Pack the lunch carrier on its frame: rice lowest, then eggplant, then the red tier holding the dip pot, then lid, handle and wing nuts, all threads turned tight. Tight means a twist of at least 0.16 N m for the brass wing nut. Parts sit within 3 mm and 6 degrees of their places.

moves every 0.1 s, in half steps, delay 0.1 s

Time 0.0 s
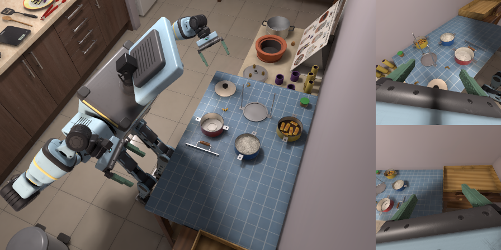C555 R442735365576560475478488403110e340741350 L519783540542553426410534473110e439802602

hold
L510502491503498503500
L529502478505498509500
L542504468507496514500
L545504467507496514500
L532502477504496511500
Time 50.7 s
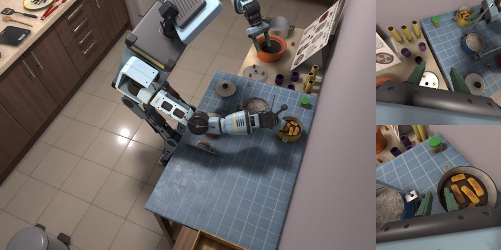C555 R595835479549572549571500429030e492803457 L582797571532579448414501449060e534767669

R500500500500500500470
hold
hold
hold
hold
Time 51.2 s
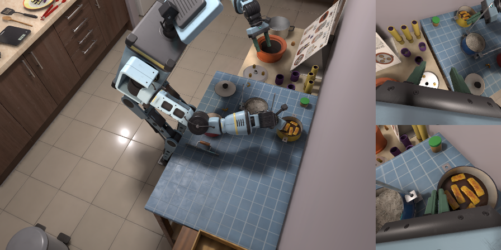C555 R595835479549572549571500429005e492803457 L582797571532579448414501449060e534767669

hold
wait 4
R501492498
R501482498
R501458498501506498500e498498495
R503438499501512498500
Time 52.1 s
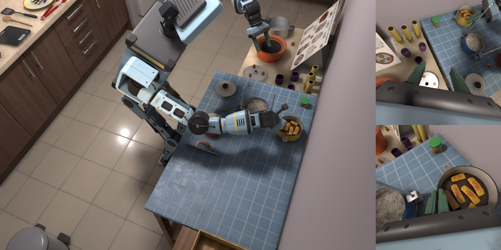C555 R595833479549572549570501429004e492802457 L583797571532579448414501449060e534767669

R503418499499522497500
R503402497499532497500
R502392495499538497500
R504390495499540497500
R504392495501542498500e515464500 L500500500
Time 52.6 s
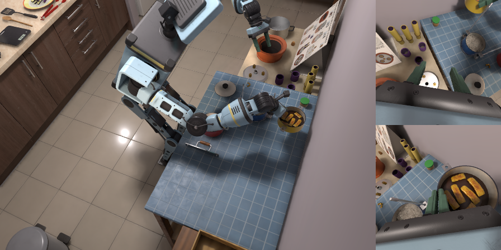C555 R596808478561572533548500412004e491799453 L583797571532579448414501449060e534767669

R502392496500542500500
R502392496498542499500
R500396500499542497500
R491412516499542497500
R481434533498542499500
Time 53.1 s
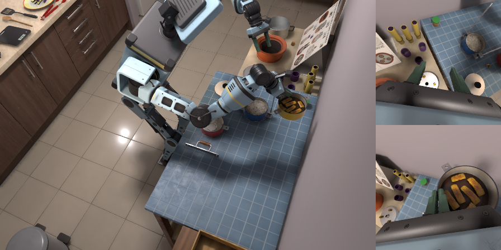C555 R596779477570572506508500400004e496785454 L583797571532579448414501449060e534767669

R472460560498542499500e518466528
R461482579500542500500e515460522
R455496587500542500500e514450523
R454502589498540499500e517442536
R457514584497540501500e520444550
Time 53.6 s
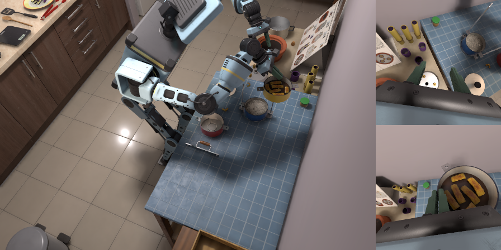C555 R586772496566571478468501405004e502773461 L583797571532579448414501449060e534767669

R461530570499542502500e515452550
R472552544500540500500e513468545
R483566523500536500500e510486537
R490568509499526502500e507492525
R495558502499516502500e500490509
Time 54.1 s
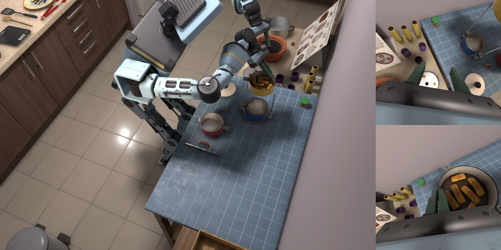C555 R579785510554571455435501424004e506763473 L583797571532579448414501449060e534767669

R496538500e499490502
R498520499499502502500e498490499
hold
hold
R499498502
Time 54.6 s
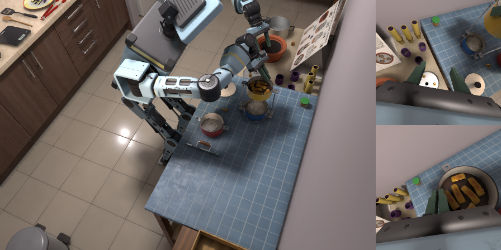C555 R578792510551572453431501427004e506761474 L583797571532579448414501449060e534767669

hold
hold
R497502501
R496504500e500492500
R496504500499502502500e499486502
R497502501e497484501
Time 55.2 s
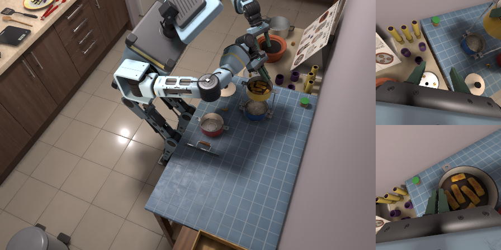C555 R578793510551572452431500427004e506761474 L583797571532579448414501449060e534767669

R497504501
R497506501
R500512500499500502500
R500520500
R500534500
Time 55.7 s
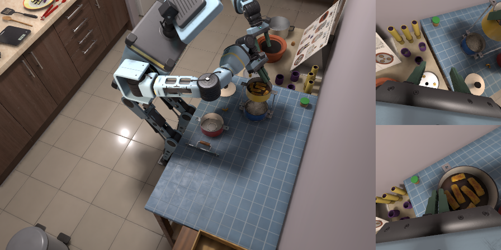C555 R578796510550573452431500428004e505760474 L583797571532579448414501449060e534767669

R498548499
R498560499
R499568502
R499566502
R497560501
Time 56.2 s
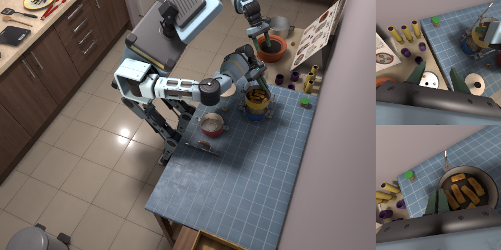C555 R578812510550572452431500428004e506768474 L583797571532579448414501449060e534767669

R498540499
R498524499
R499510502
hold
hold
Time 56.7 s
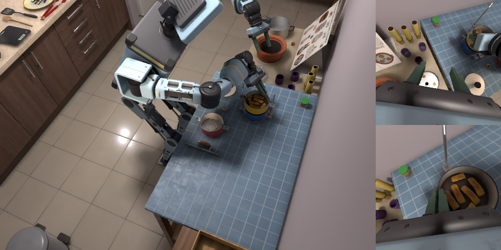C555 R578820510550572452431500428004e506774474 L583797571532579448414501449060e534767669

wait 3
R499500497
R499504497
R500508500
R500508500
R500508500
R500506500
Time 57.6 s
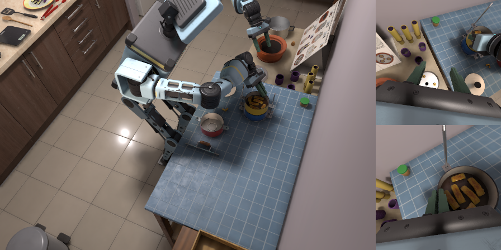C555 R578822510550572452431500428004e506775474 L583797571532579448414501449060e534767669

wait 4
R499498502
hold
hold
R500500500
hold
hold
hold
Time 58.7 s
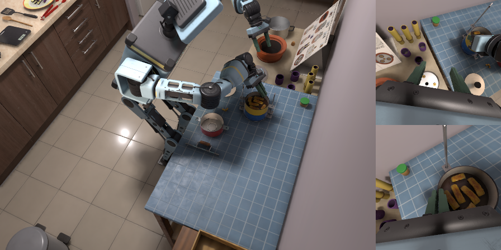C555 R578823510550572452431500428004e506775475 L583797571532579448414501449060e534767669

R500502500500500500518
hold
R500502500500500500500
hold
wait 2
R500496500
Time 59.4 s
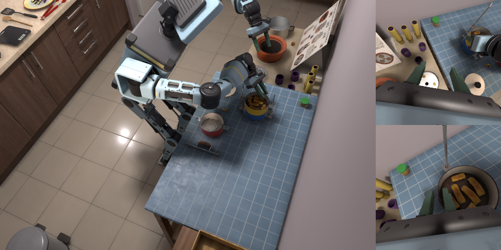C555 R578823510550573452431500428022e506775475 L583797571532579448414501449060e534767669

R500490500
R499474497500500500508
R499454493499498502500
R495434481500494504500
R493420466503490508500
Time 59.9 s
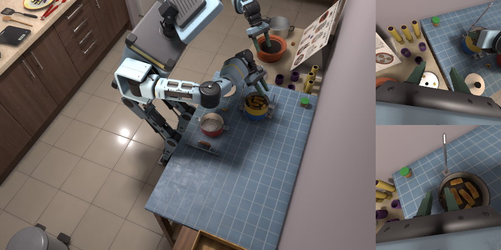C555 R578816509550573453432499427030e506772473 L583797571532579448414501449060e534767669

R486420448504484511500
R476432430503478514500
R464452417504472515500
R452476411506468516500
R439500410506466516500
